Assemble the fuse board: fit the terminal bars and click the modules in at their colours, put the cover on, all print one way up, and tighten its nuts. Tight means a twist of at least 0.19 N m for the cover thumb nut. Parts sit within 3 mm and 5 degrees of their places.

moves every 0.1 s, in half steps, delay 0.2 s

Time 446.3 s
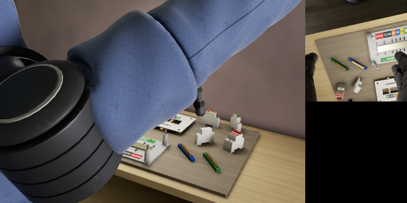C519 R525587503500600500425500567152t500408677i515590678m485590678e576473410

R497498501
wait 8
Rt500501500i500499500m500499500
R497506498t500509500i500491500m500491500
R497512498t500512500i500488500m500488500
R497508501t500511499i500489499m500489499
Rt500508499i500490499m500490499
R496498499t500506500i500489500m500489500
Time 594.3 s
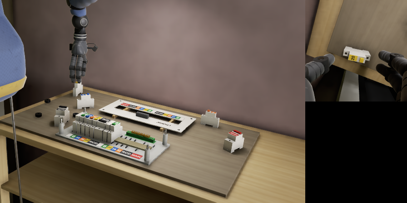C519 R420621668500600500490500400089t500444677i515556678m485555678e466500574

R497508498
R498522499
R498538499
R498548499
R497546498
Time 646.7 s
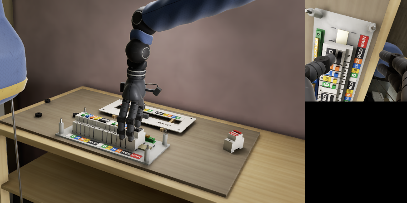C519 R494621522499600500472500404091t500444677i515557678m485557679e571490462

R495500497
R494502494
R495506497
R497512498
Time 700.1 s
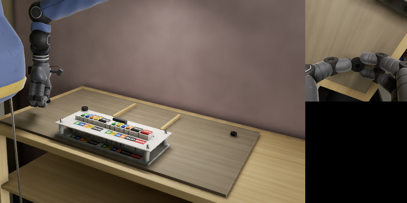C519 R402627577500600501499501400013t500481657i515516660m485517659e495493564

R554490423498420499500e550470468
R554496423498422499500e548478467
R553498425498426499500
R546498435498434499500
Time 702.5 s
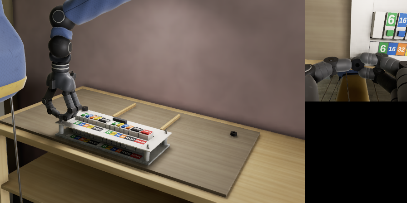C519 R427628549500600500589500455013t500481658i515516659m485516659e518484549

hold
R498506499
R498512499500506500500e500508500
R497508501500538500500
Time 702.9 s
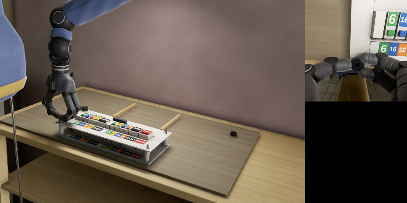C519 R427629548500600500589500455013t500481658i515516659m485516659e518485549

R497500501500574500500t500509495i500494497m500493496
R500498500501590498500t500510494i500493497m500492496e514520490
R500498500501594498500t500511494i500492497
R498498499500568500500
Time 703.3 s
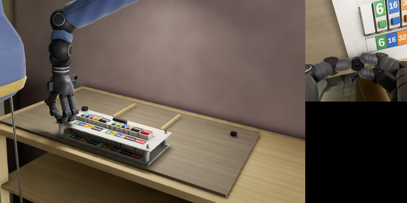C519 R427630549500600499573500431012t500481658i515516659m485515659e519488549

R498498499500530500500i500493497e509502497
hold
hold
Rt500509495i500494497m500493497
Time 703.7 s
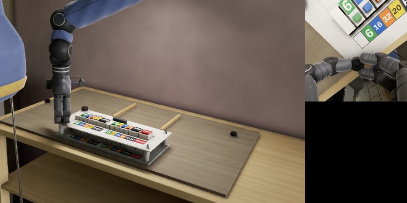C519 R427630549500600499531499405012t500481658i515516659m485515659e520490548

R499498497t500504498i500497499m500497499
R501496496t500499500i500499500m500499500
Rt500499500i500502500m500502500
Rt500498500i500503500m500503500
Rt500497500i500505500m500504500
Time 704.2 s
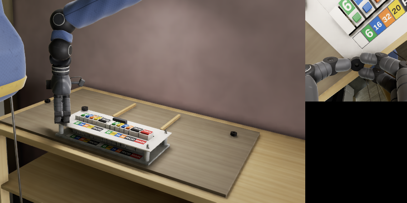C519 R427630549500600499532499405013t500480659i515516659m485515659e520490548

R498496499t500495500i500507500m500507500
R497484498t500495500
R498474496t500498500
R502478487m500502501
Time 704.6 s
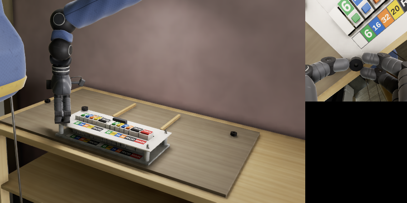C519 R427630548500600499532499405022t500475659i515520659m485520659e520490548

R504488476t500501500i500501501
R504502479
R504514486
R518512491500498500500
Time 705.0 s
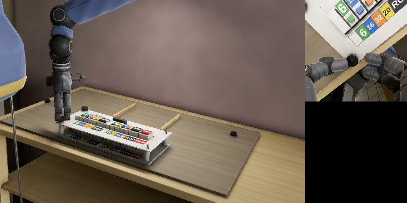C519 R428626546500600500532500405028t500473659i515524660m485524660e522487546

R531506487500494500500
R517506471498492499500
R489506462498492499500e493510507
R466506482498492499500t500500502e471508529
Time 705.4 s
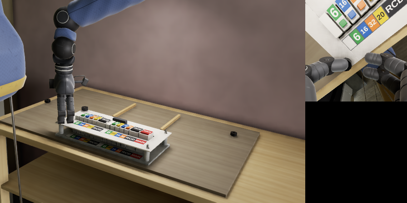C519 R432627544499600500534501406028t500474657i515525660m485524660e526488542

R458504508498492499500
R479504532498492499500t500498503
R508504539498490499500t500496504
R534504518498492499500t500495504
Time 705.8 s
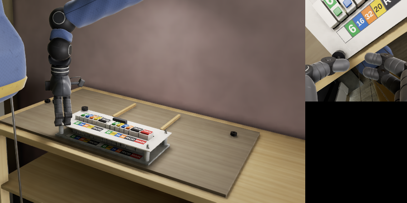C519 R428628540500600501539501408025t500477656i515525660m485524660e521489547

R543504490498492499500t500494505
R522504467498492499500t500494505e523502479
R491506460498492499500e496508502
R463506483498492499500e473512525
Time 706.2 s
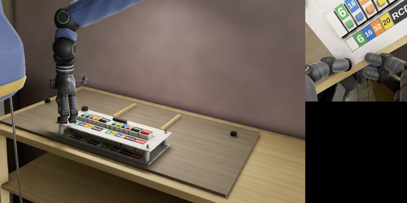C519 R433628544500600500546500411027t500475658i515525660m485524660e526488542

R456506509498492499500e464512532
R477508535497492498500e482502517
R508506539497492498500t500496503e509496489
R534506518498492499500t500495504e533498472
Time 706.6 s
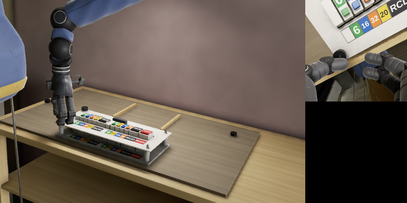C519 R429627541500600501551501414027t500475659i515525660m485524660e522488546

R542506487500492500500e541502465
R522508467498492499500t500496504e524504478
R492508458498492499500t500498503e497514505
R467508481497492498500
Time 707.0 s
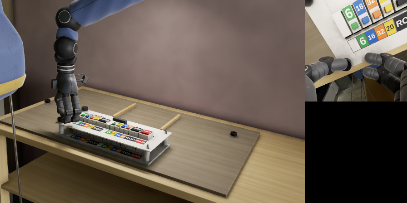C519 R433627545499600501556501417030t500472659i515525660m485524660e527486542

R457510510497490498500t500500502
R479508532497490498500t500499502
R509506537498492499500
R534506518499492497500
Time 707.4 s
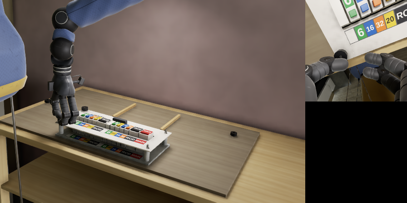C519 R429628541499600501561501421027t500475658i515525660m485524660e523488545

R543506490499492497500t500496504
R521506468498492499500e518502483
R491506460498492499500
R465508481498492499500
